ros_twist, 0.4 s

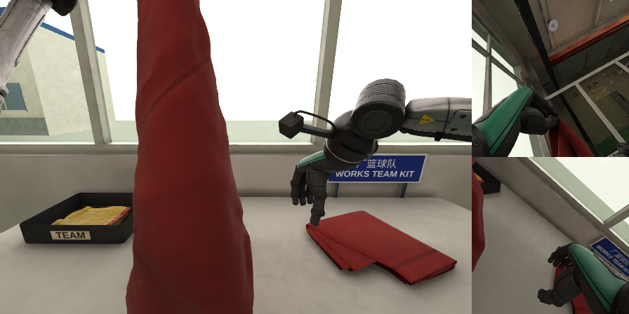R 561 -141 1019, -1 5 -100, 100 8 -1, 57, tips 15 11 125, 21 83 125, 4 83 125, -13 83 122, -28 86 109. L 492 86 1449, -26 -93 -26, 5 26 -97, 0, tips 15 -40 125, 22 -52 126, 2 -47 124, -12 -47 122, -28 -49 109. Base. Head 0 -2. Camera 227 0 1211, 97 0 -25, 0 -100 0

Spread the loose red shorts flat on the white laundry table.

right_twist: {linear: {x: 0.000, y: 0.000, z: 0.000}, angular: {x: 0.00, y: 0.00, z: 0.00}}
right_gripper: {position: 0.057}
right_thumb: {thumb_x: 0.000, thumb_y: 0.000, thumb_z: 0.000}
right_index: {index_x: 0.000, index_y: 0.000, index_z: 0.000}
right_middle: {middle_x: 0.000, middle_y: 0.000, middle_z: 0.000}
right_ring: {ring_x: 0.000, ring_y: 0.000, ring_z: 0.000}
right_little: {little_x: 0.000, little_y: 0.000, little_z: 0.000}
left_twist: {linear: {x: 0.000, y: 0.000, z: 0.000}, angular: {x: 0.00, y: 0.00, z: 0.00}}
left_gripper: {position: 0.000}
left_thumb: {thumb_x: 0.000, thumb_y: 0.000, thumb_z: 0.000}
left_index: {index_x: 0.000, index_y: 0.000, index_z: 0.000}
left_middle: {middle_x: 0.000, middle_y: 0.000, middle_z: 0.000}
left_ring: {ring_x: 0.000, ring_y: 0.000, ring_z: 0.000}
left_little: {little_x: 0.000, little_y: 0.000, little_z: 0.000}
cmd_vel: {linear: {x: 0.000, y: 0.000}, angular: {z: 0.000}}
head: {pan: 0.00, tilt: 0.00}
